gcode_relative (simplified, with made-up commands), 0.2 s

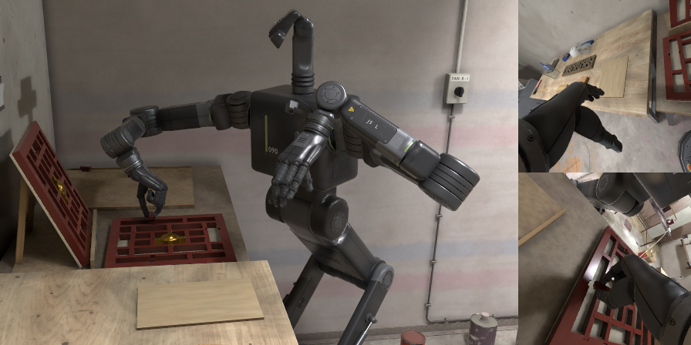R 373 -233 900, 18 7 -98, -76 64 -9, 1, tips 15 34 124, 16 56 125, 7 45 62, -10 42 56, -22 42 51. L 338 254 1081, 0 0 -100, -100 0 0, 96, tips 15 12 123, 21 -106 124, 4 -106 125, -13 -107 122, -28 -104 102. Base. Camera 1240 1021 1497, -69 -66 -30, -70 72 2

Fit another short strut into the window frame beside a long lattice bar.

T1 G91 G1 X-1.2 Y0.2 Z0.3 A0.0 B0.0 C0.0 S0.0
